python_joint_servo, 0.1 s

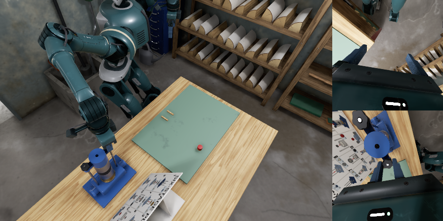R joints 30 136 -62 86 -49 76 90, 148 -675 261, 0 0 -100, -71 70 0, 27. L joints 110 36 -78 130 -62 97 -82, 271 97 273, 0 0 -100, 0 100 0, 110. Torso joints 387. Base. Camera 401 -994 937, -8 60 -79, 99 16 2
right.servo_j([0.530, 2.379, -1.080, 1.504, -0.853, 1.323, 1.565])
right.gripper.move(0.027)
left.servo_j([1.922, 0.623, -1.363, 2.275, -1.082, 1.687, -1.430])
left.gripper.move(0.110)
torso.move(0.387)
base.move(0.000, 0.000, 0.000)

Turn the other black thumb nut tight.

right.servo_j([0.466, 2.404, -1.093, 1.501, -0.780, 1.285, 1.829])
right.gripper.move(0.019)
left.servo_j([1.922, 0.624, -1.363, 2.275, -1.083, 1.687, -1.431])
